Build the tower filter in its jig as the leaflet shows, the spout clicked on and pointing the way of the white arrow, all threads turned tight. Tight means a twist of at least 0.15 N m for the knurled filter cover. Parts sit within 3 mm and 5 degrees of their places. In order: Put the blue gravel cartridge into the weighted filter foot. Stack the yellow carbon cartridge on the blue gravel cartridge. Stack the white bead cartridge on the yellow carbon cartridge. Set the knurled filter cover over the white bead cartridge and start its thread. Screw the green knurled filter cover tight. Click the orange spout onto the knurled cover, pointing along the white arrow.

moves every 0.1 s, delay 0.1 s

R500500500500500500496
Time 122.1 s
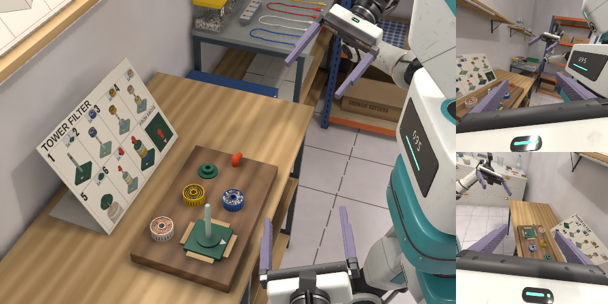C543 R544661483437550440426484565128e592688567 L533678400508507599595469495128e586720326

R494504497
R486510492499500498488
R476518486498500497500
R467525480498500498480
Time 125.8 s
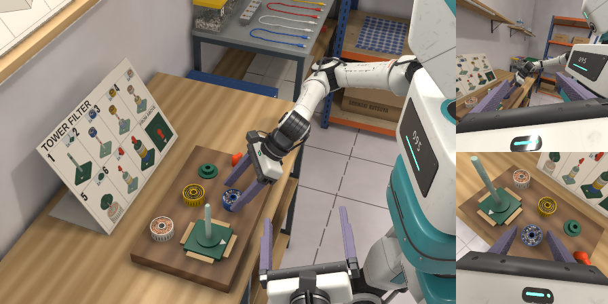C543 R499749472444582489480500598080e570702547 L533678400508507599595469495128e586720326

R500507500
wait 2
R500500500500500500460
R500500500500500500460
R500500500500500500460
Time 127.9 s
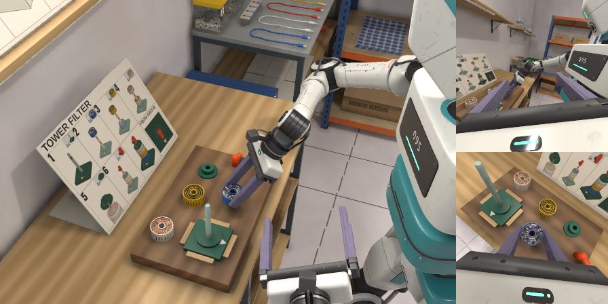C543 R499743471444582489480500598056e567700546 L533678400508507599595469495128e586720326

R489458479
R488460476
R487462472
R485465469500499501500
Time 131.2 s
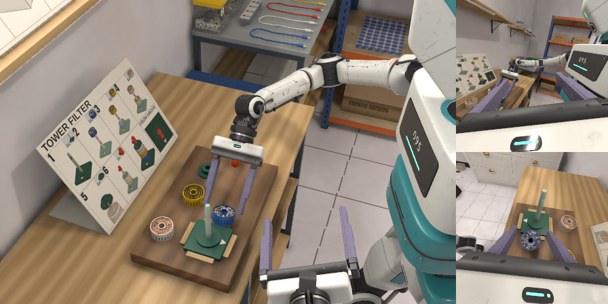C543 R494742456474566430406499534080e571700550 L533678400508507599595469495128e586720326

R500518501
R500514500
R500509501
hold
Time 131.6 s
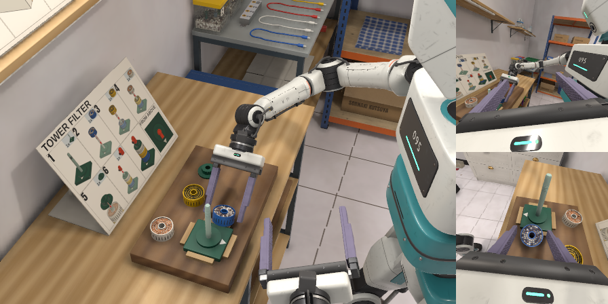C543 R494749456474567430406499534080e572703549 L533678400508507599595469495128e586720326

hold
R500499500500501500460
R500499500500501500460
R500500500500500500460
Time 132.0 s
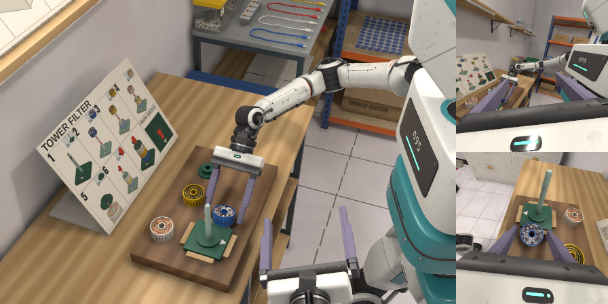C543 R494749456473567430406499535080e572703549 L533678400508507599595469495128e586720326

hold
R500500500500500500460
R500500500500500500490
R500500500500500500490
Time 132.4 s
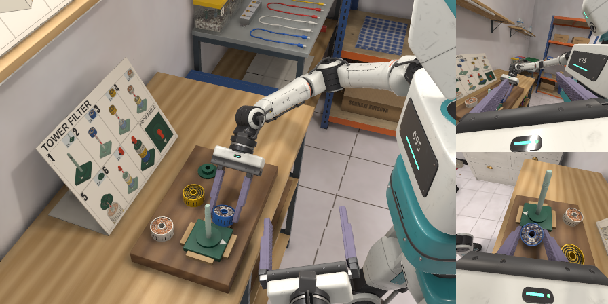C543 R494750456474567430406499535057e572703549 L533678400508507599595469495128e586720326

R500500500500500500490
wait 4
R500490500501502500500
R499478500502505499500
R498465500505512497500
R497458500509520494500
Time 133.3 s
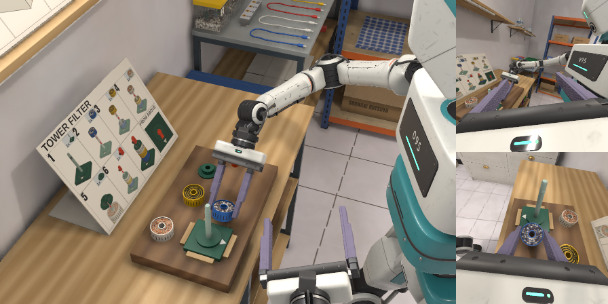C543 R494741456469570436410500544057e570698550 L533678400508507599595469495128e586720326

R495454499511525493500
R493454496511528492500
R492455492509528491500
R491459486508524491500
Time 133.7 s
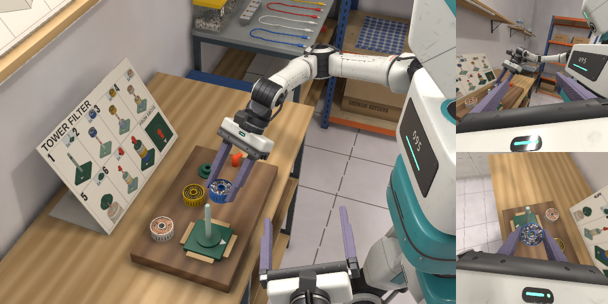C543 R491720455457582463435499576057e556686542 L533678400508507599595469495128e586720326

R488471477505515494500
R486484470502507497500
R488498473
R491507479
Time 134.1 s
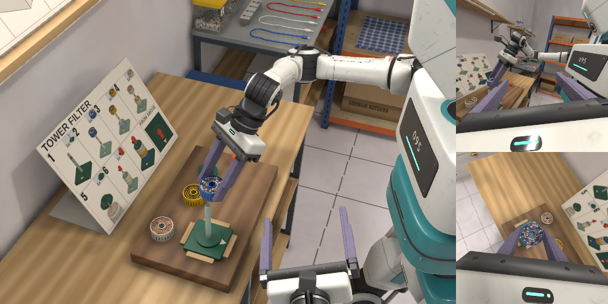C543 R486713444458587474447499585057e545679525 L533678400508507599595469495128e586720326

R495508488
R498504496
hold
R500500500
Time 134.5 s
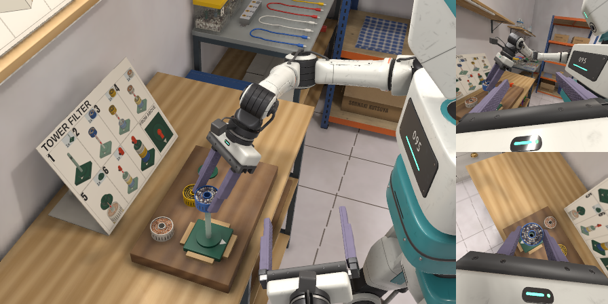C543 R484715441458587474446499584057e544680522 L533678400508507599595469495128e586720326

hold
hold
R500504500
R500508501
R500510501
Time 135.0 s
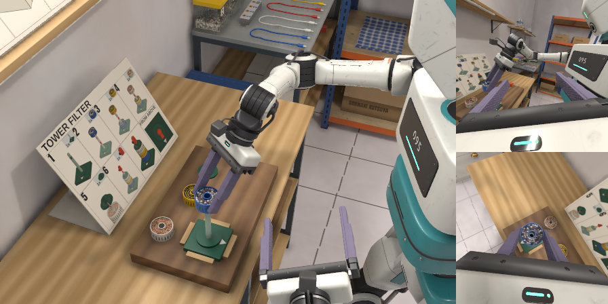C543 R484717441458587474446499584057e545681522 L533678400508507599595469495128e586720326

R500510500
R500514500
R500519500
R501526500
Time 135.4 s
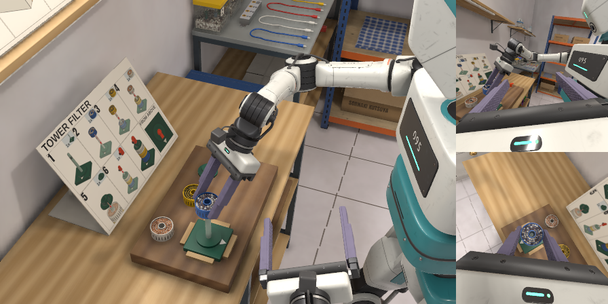C543 R484723441458587474446499584057e546685523 L533678400508507599595469495128e586720326

R500530500499500500500
R500533500
R500533500
R500532500
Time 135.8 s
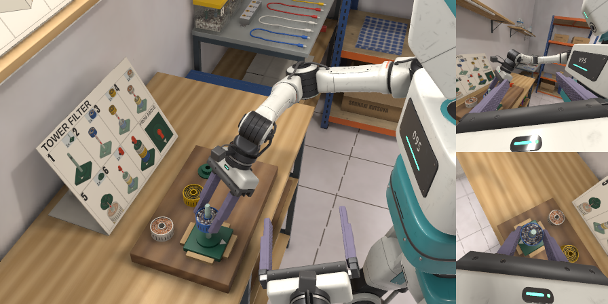C543 R484738441458587473446500584057e548692524 L533678400508507599595469495128e586720326

R500528500
R500519500
R500511500
hold
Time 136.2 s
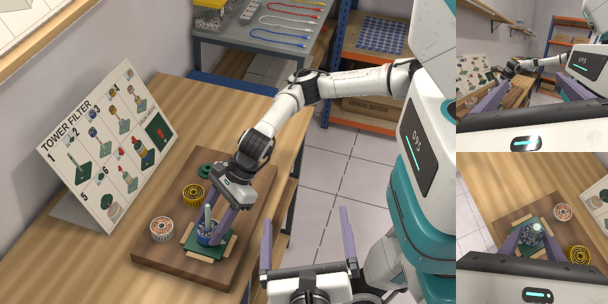C543 R484747441458586473446500584057e550696524 L533678400508507599595469495128e586720326

R501501500
hold
hold
R500501500500500499519
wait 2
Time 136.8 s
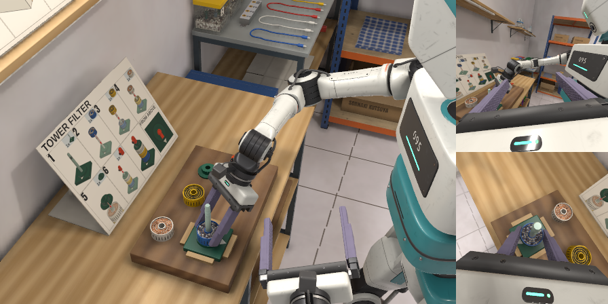C543 R484747441458586473446500584057e550696524 L533678400508507599595469495128e586720326

hold
R500500500
hold
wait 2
R502489502
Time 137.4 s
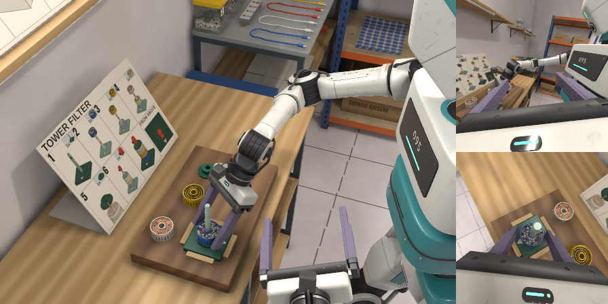C543 R484747441458587473446500584076e550696524 L533678400508507599595469495128e586720326

R505476504501500501500
R507463506
R508456509500501500500
R507452513499503500500
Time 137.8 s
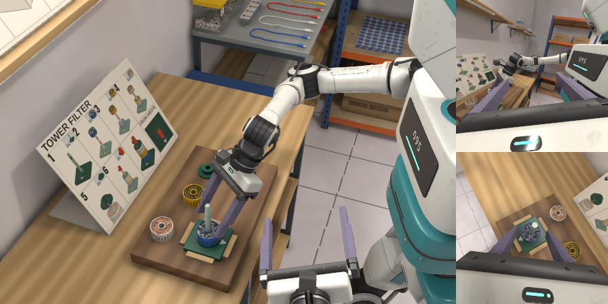C543 R487732443457586474447499585076e549690527 L533678400508507599595469495128e586720326

R506453516499505500500
R502458522500507501500
R497468528500509502503
R491487533499510502500
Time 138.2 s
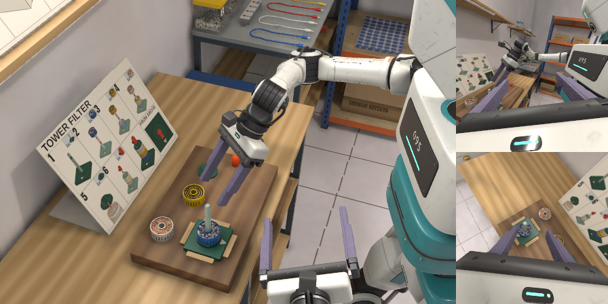C543 R488714453452585477456499590076e549682533 L533678400508507599595469495128e586720326

R485506535499511502500
R481523534499512503500
R480534531499512503500
R480540528499512503500
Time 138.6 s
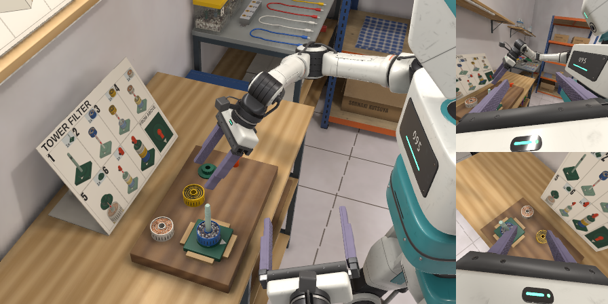C543 R480722468446583485472500596079e555686540 L533678400508507599595469495128e586720326

R482541524500511503500
R486537517500508503500
R490530511500506502500
R495519506500504501500
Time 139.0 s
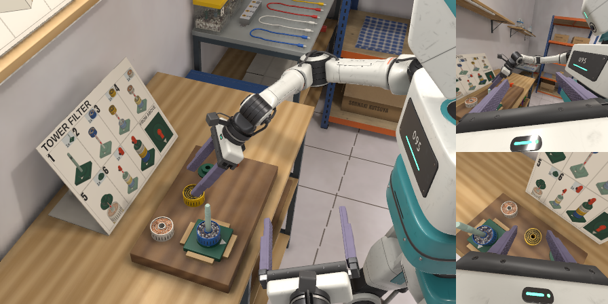C543 R474738476442581492486499599079e558693541 L533678400508507599595469495128e586720326

R499507501
hold
R500500500
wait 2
R500507500e501499501
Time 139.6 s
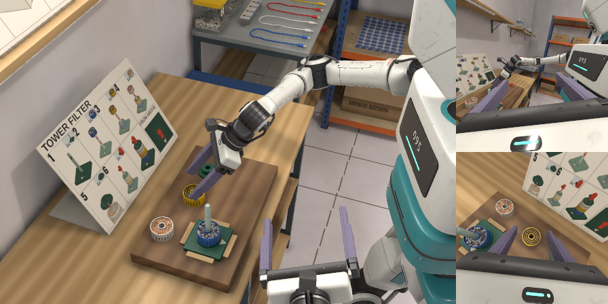C543 R473740477441580493487499599079e559694541 L533678400508507599595469495128e586720326

R499515501499500500500
R499520501
R499520501
R499518500
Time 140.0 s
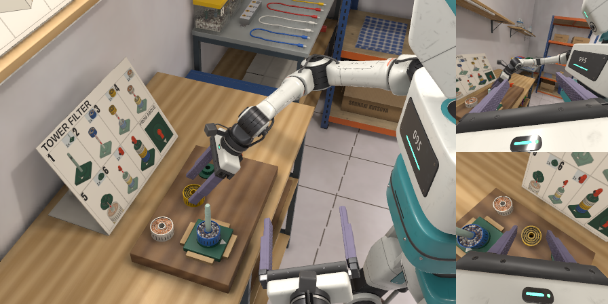C543 R473747477441580492487500599079e560697541 L533678400508507599595469495128e587720326

R500515500
R501508500
hold
R500500500
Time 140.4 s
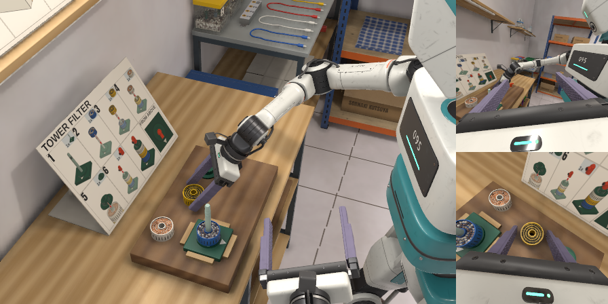C543 R473752477441580492487500599079e561698540 L533678400508507599595469495128e587720326

R500500500500500500460
R500500500500500500460
R500500500500500500460
hold
R500500500500500500460
R500500500500500500490
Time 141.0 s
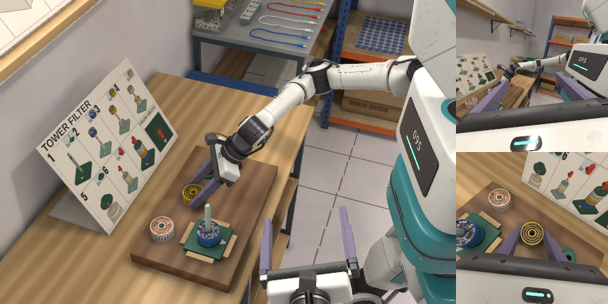C543 R473752477441580492487500599056e561698540 L533678400508507599595469495128e587720326

R500500500500500500490
R500500500500500500490
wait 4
R500489499
R501478497500499500500
R502466492
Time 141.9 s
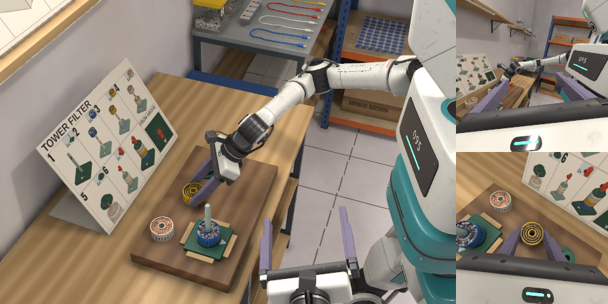C543 R473747476441580492486500599056e560697541 L533678400508507599595469495128e587720326

R504458486500498500500
R506456479
R508459476500498500500
R509461472500498500500
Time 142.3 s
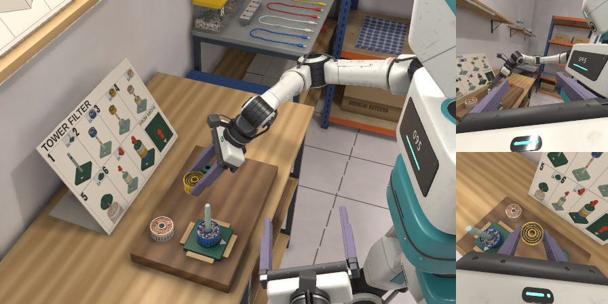C543 R475731469441580490484500599056e556692539 L533678400508507599595469495128e587720326

R510463469500498499500
R511466465500498500500
R511471463500498500500
R511480463500498500500e485487474
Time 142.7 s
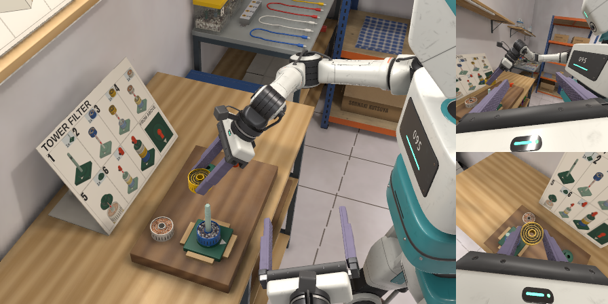C543 R481714453442580488481500598056e547684527 L533678400508507599595469495128e587720326

R511489465500498500500
R508501475
R504510486500499500500
R502510495
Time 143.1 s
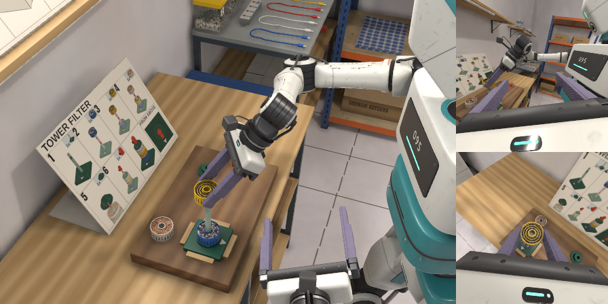C543 R484712442442580488479500598056e544682519 L533678400508507599595469495128e586720326

R501505499
R500502500
hold
hold
hold
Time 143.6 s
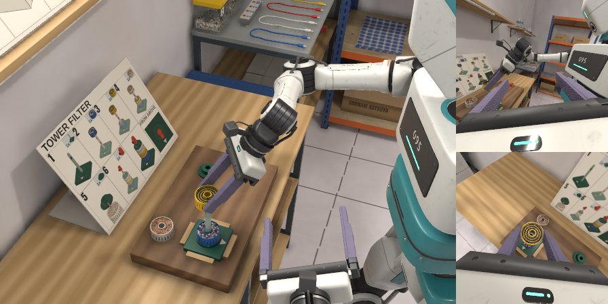C543 R484715441442580487478500598056e544683519 L533678400508507599595469495128e587720326

R500504500
R500509500
R500510500
R500510500
R500514500
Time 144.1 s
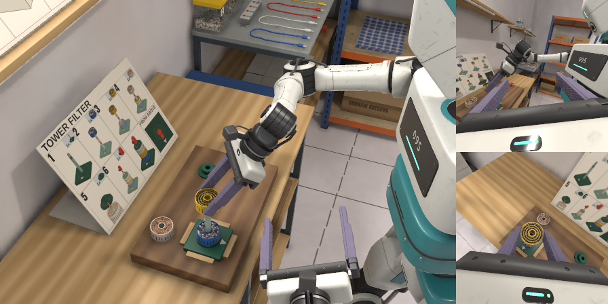C543 R484718441442580487478500598056e544686519 L533678400508507599595469495128e587720326

R500520500
R500527500
R500531500
R500532500
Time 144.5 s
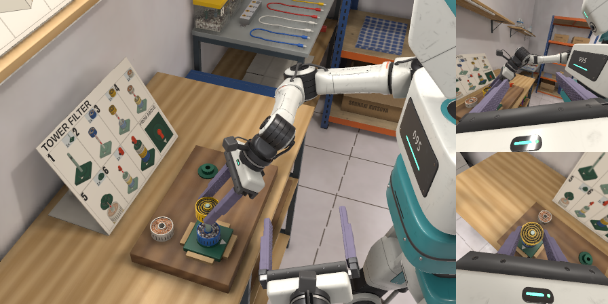C543 R484728441442580487478500598056e546691520 L533678400508507599595469495128e587720326

R500529500
R500520500
R500511500
R501505500
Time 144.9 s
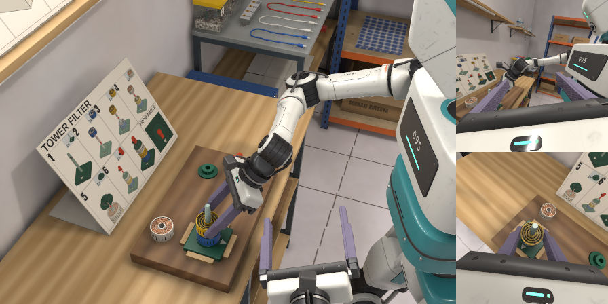C543 R484739441442580487478500598056e548696520 L533678400508507599595469495128e587720326

hold
hold
R500501500500500500520
hold
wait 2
